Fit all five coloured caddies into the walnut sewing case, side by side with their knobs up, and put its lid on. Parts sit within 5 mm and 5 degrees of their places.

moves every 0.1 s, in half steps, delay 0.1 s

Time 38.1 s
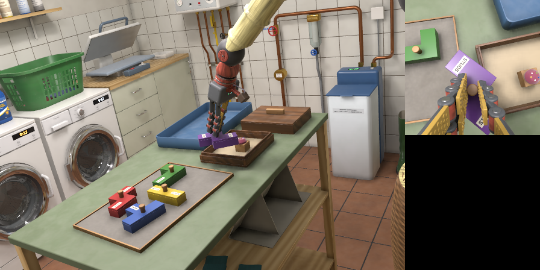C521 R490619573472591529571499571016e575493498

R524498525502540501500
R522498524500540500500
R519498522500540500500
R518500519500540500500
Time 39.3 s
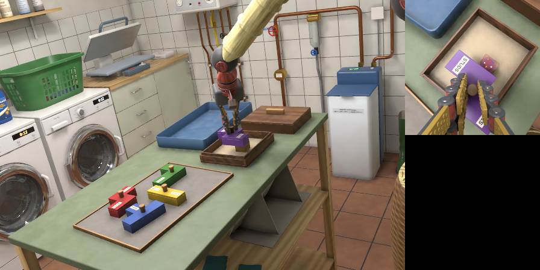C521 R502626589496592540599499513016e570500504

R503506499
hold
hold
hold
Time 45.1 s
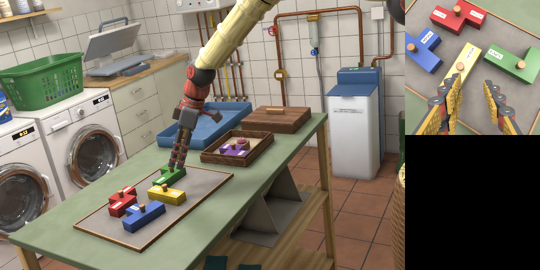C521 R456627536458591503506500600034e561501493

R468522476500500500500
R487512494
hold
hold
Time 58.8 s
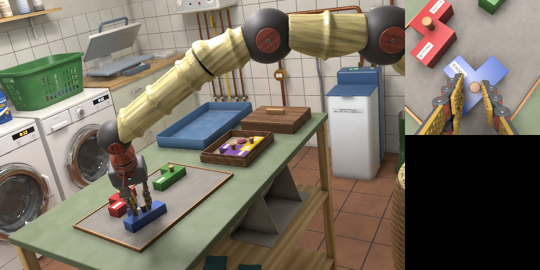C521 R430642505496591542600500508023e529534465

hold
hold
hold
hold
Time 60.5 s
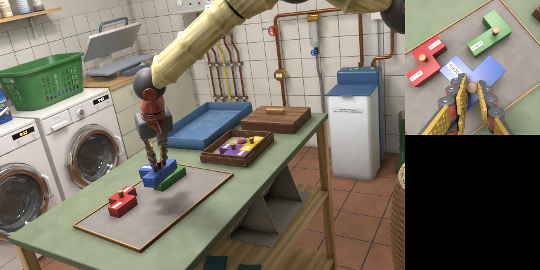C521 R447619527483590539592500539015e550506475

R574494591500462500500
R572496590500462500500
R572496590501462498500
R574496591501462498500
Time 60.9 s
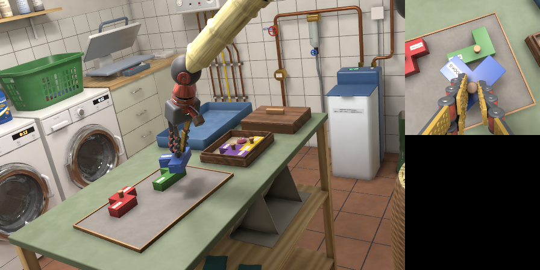C521 R461620545473590533578501563015e561499485

R574496591501460498500
R574494591500460500500
R575496590500460500500
R575496590501460498500
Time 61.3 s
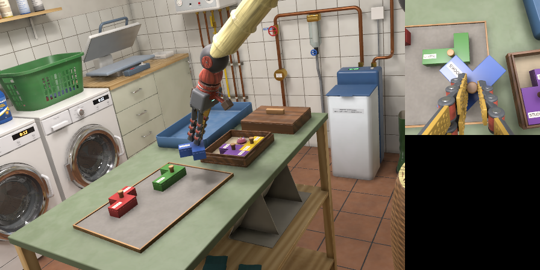C521 R475620563465591524558501581015e571496496

R575496590501460498500
R574498591501460498500
R574496591502460501500
R574496591502460501500
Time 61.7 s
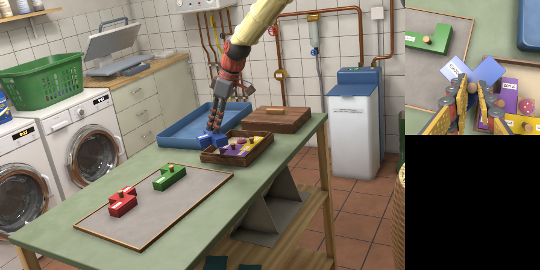C521 R490619581460591514534501594015e578499507

R575496590500462500500
R571496585501462498500
R563498575501460498500
R552500560502460501500
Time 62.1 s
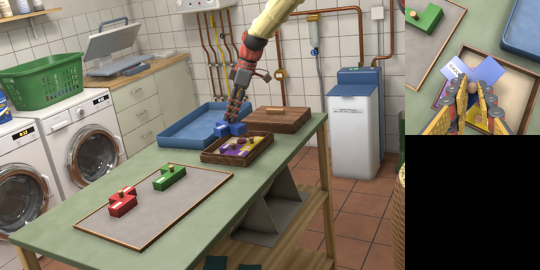C521 R504619599458591502508502600015e585505521

R542500549502462501500
R538504541500466500500
R536506543501474498500
R544516550500486500500
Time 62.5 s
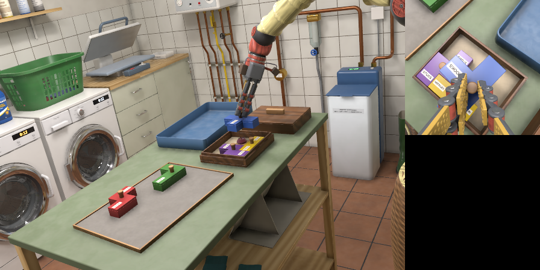C521 R513620611459591491481501598015e588514532

R544526553502494501500
R536534540
R517532521
R505518503
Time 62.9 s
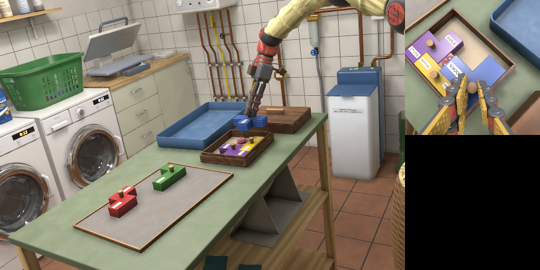C521 R521626621459590487474502597015e590523540

hold
hold
hold
hold
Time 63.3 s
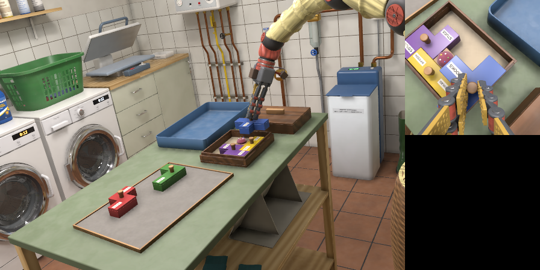C521 R522628622459591488474501597015e591524541

hold
hold
R499496494
hold
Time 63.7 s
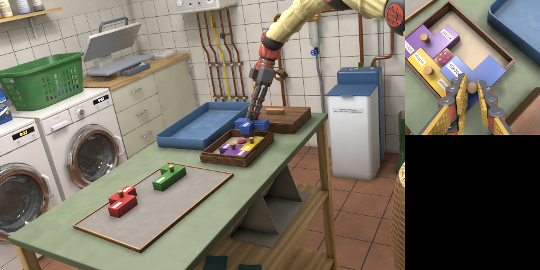C521 R522629622459591488474501597015e590524541

hold
hold
R498502496
R496510495
R494516494
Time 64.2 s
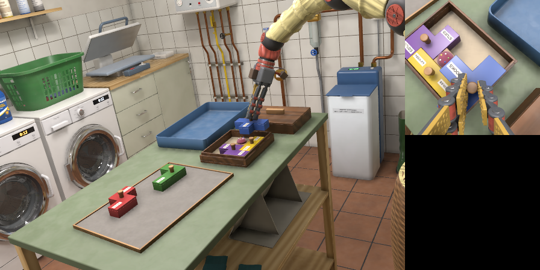C521 R522629622459591488474501597015e590524541

R495514497
R498512496
R501512498
R502514497
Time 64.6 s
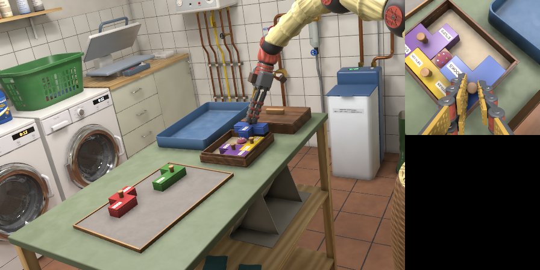C521 R521633622459591488474501597015e589526541

R502514497
hold
hold
hold
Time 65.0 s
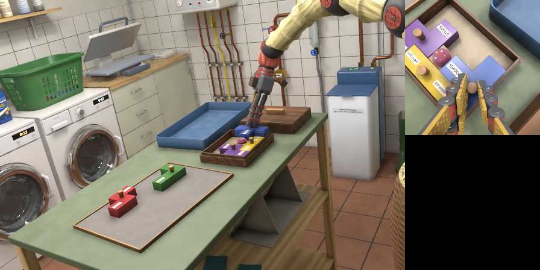C521 R521636621459591488474501597015e589528542

hold
R499496497
R501504498
R502520497
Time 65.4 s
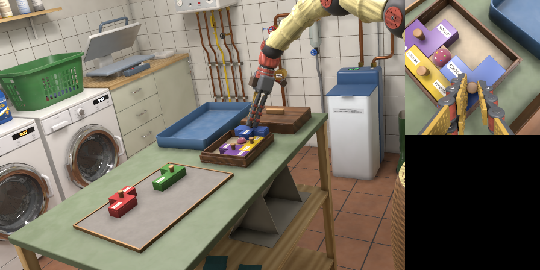C521 R521636622459591488474501597015e589528542

R505528496
R503526495
R502514497502500501511
hold
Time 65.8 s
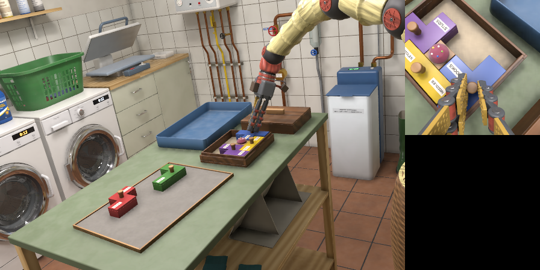C521 R521641621459591488474501597015e589530543

hold
hold
hold
R501500496
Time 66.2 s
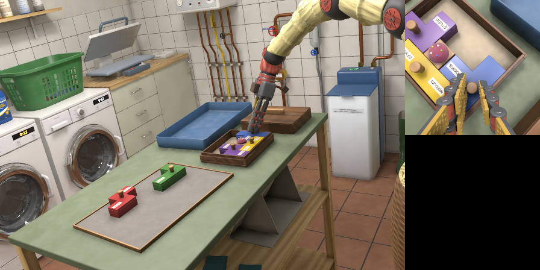C521 R521642622459590489474500597022e589531543

hold
hold
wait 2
R508480498
R516458498
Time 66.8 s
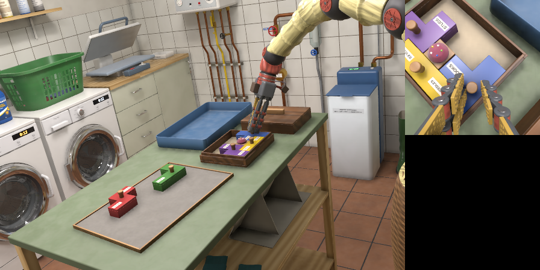C521 R521642621459590489474501597026e589531543

R512428489
R495416471500500500507
R465428448500508500500
R438456433500516500500
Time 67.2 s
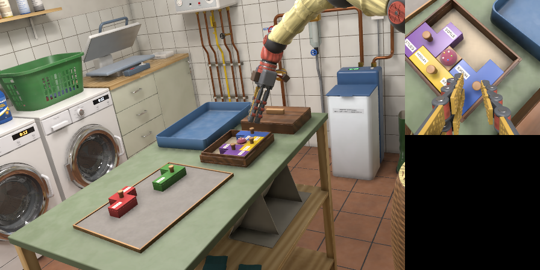C521 R522629619459590489475500597026e591523539

R420480424500524500500
R412486423499526502500
R411492420499526502500
R411494420499522502500
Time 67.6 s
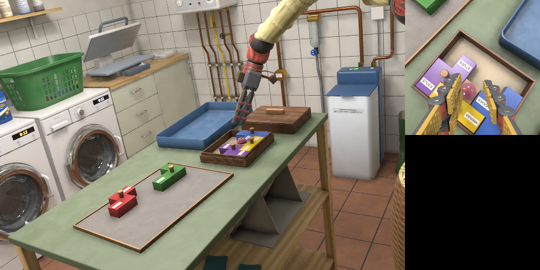C521 R506625604457590496491501600033e586513528

R411494420500520500500
R410494422500520500500
R410494422501520503500
R411496420501520503500
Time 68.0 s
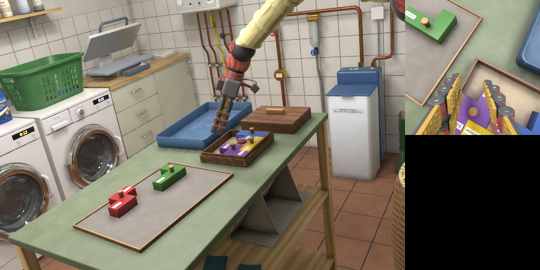C521 R488625589457590502506500600033e577508518

R413496422501520503500
R413496422499520502500
R413496422499520502500
R413496422499520502500
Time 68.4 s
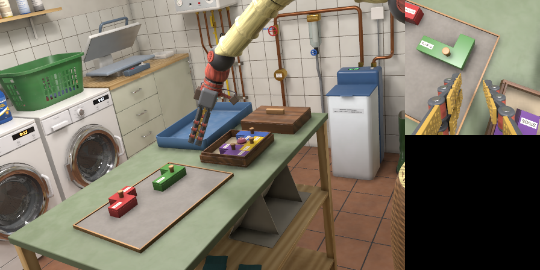C521 R470625573457590509520500598033e569507509

R413496422501520503500
R414496423502520501500
R413494424501520503500
R414494423499520502500
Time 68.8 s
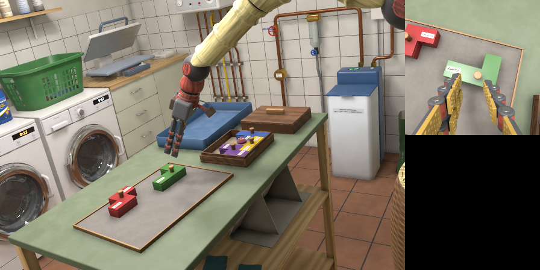C521 R452625558459590515534499594033e559508500

R413496424499522502500
R413496424499524502500
R417500429501528503500
R421502434501530503500
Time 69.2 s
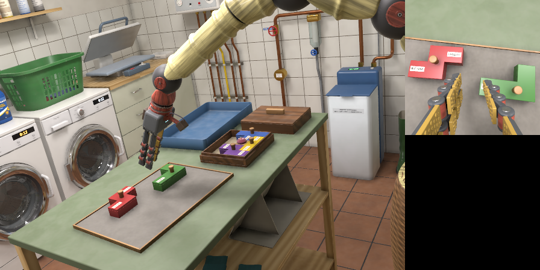C521 R434625543462590521548500588033e548513491

R423510438501520503500
R423516445
R442524465
R463524483
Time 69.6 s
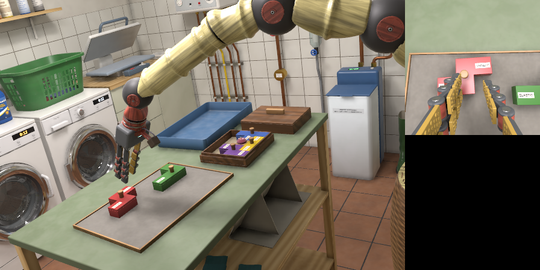C521 R418628531464590526558500582033e538523484

R486514496499500502500
hold
hold
hold
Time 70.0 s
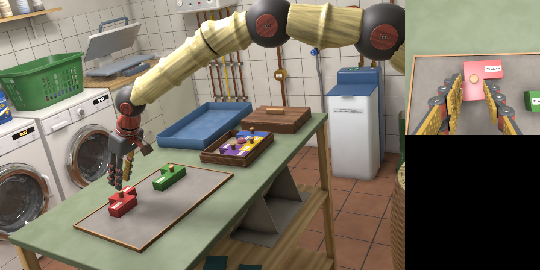C521 R414631530464590526558500581033e534529483

hold
hold
hold
R505496503
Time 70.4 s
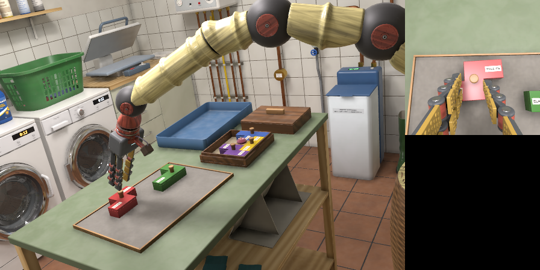C521 R414632530464590526558500582033e534529483

hold
hold
hold
R498510503
R493528507
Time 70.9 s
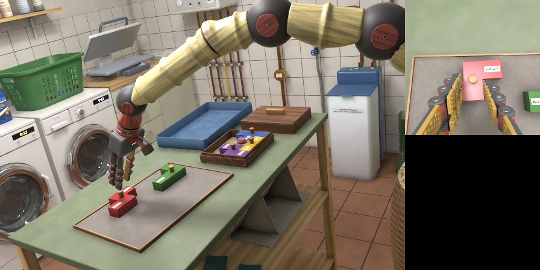C521 R414632530464589526558500582033e534529483

R490542512
R487542513
R489532510
R494520506
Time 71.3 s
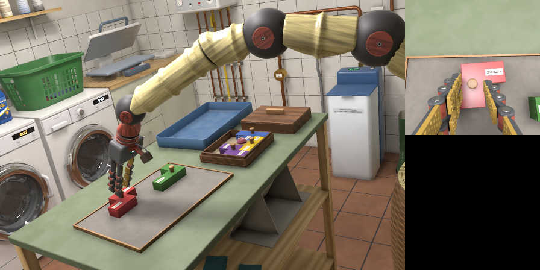C521 R412639532464590526558500581033e531536485

R498506503
hold
hold
R506496499502500501466
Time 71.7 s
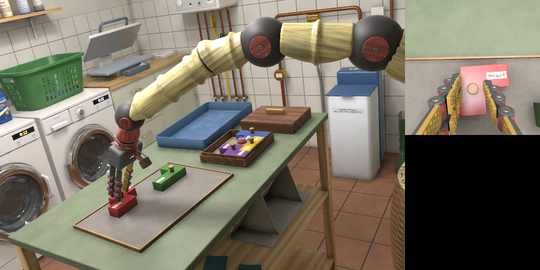C521 R410642533464590526558500581033e530540486

hold
hold
hold
hold
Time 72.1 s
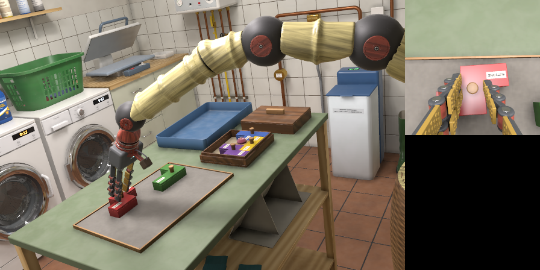C521 R410642533463589526558500581031e530540485

hold
hold
hold
hold
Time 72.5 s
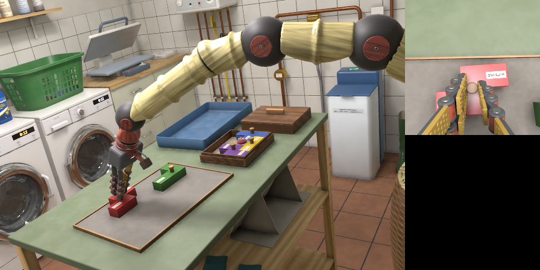C521 R410642533463589526558500582016e530540485

R503496499
hold
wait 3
R506494499
hold
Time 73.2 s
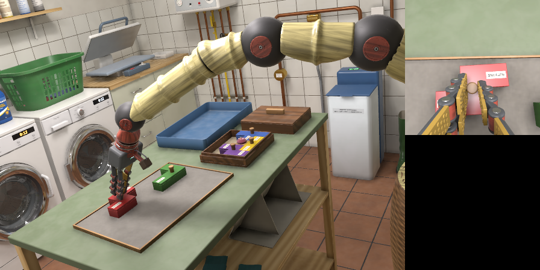C521 R410642533463589527558500581015e530540485

hold
hold
R503474499
R504450501
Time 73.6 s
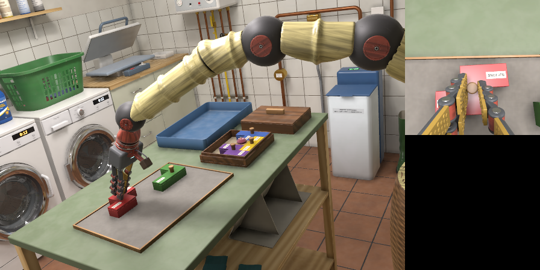C521 R410642533463589526558500582015e530539485

R508416505
R522402514
R542408535
R564428556
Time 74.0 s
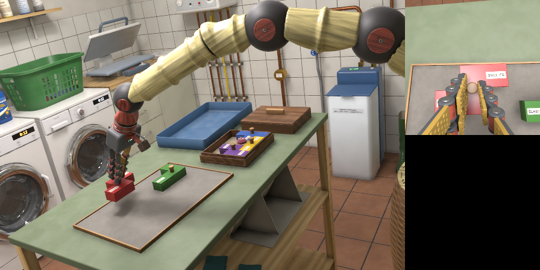C521 R412627535463589526558500582015e533531485

R581456574
R586472580
R588486581
R586492580500498500500
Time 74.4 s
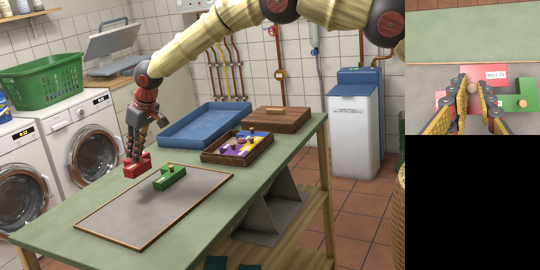C521 R428619549463589526558500582015e543519490

R588496581
R588496581
R588496581501500498500
R589494580
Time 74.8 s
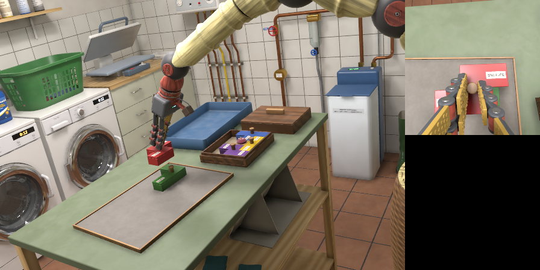C521 R444619565462589526557501582015e552512498

R589496580
R588494581
R588496581
R588496581500498500500
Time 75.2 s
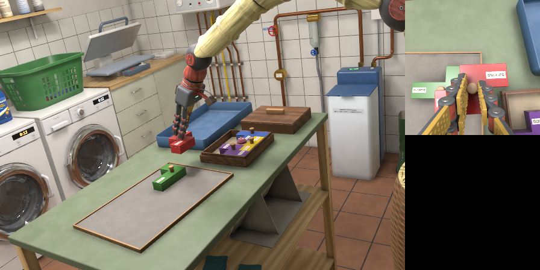C521 R461619581463589526557500582015e561509505

R589498580
R591498581
R589496580501500498500
R586496580
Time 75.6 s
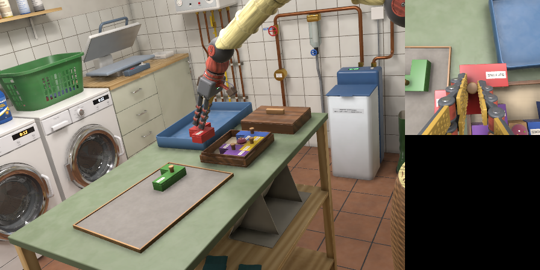C521 R479619598462589525556500583015e570508512

R584500576
R581508574
R573518567
R564528556
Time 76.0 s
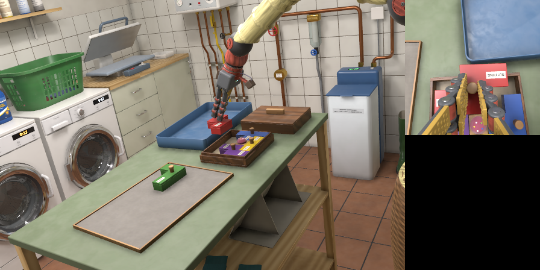C521 R495621613462589525556500583015e577509520

R543534537
R522532517
R508520503
R502506497502498501500
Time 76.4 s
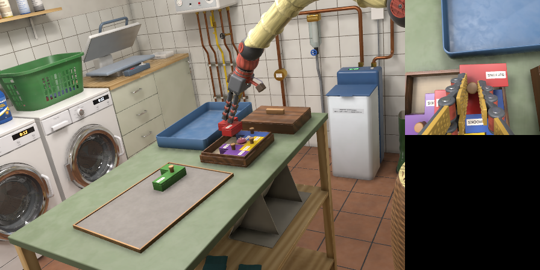C521 R502628620463589525556500583015e580513526

hold
R502494497
hold
hold
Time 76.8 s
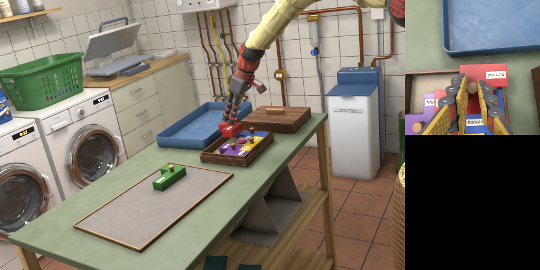C521 R502628620462589525555500584015e580514526

hold
R499496497
R498496496
hold
hold
